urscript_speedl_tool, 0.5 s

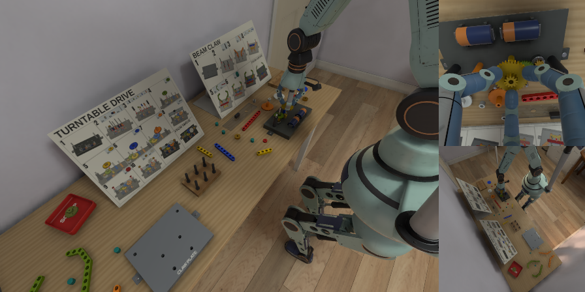R 243 539 669, -1 100 0, -97 -1 -25, 29, tips 0 -22 146, 20 11 147, -20 11 147. Base. Camera 1355, -5 76 65, 100 6 0

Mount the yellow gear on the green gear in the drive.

speedl(in_tool([0.000, 0.000, 0.006, 0.00, 0.00, 0.00]), a=5)
rq_move(230)
set_thumb([0.000, 0.000, 0.000])
set_index([0.000, 0.000, 0.000])
set_middle([0.000, 0.000, 0.000])
set_base([0.000, 0.000, 0.000])
